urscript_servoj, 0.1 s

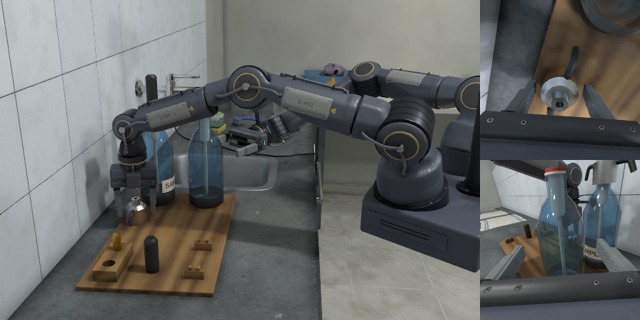R joints -1 89 35 56 49 47 53, 574 238 155, -2 100 -4, 100 2 0, 110. L joints 21 70 -33 31 15 71 -69, 607 512 44, 0 0 -100, -57 -82 0, 72. Torso joints 582. Base. Camera -421 1163 587, 67 -67 -33, -71 -71 0
servoj([-0.0179, 1.5481, 0.6045, 0.9731, 0.8478, 0.8182, 0.9262]) # right
rq_move(0) # right
servoj([0.3646, 1.2267, -0.5802, 0.5423, 0.2573, 1.2454, -1.2005]) # left
rq_move(89) # left
set_torso([0.582])
set_base([0.000, 0.000, 0.0000])

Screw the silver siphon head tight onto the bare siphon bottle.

servoj([0.3582, 1.2188, -0.5817, 0.5614, 0.2559, 1.2303, -1.2018]) # left
rq_move(154) # left
set_base([0.000, 0.000, -0.0004])
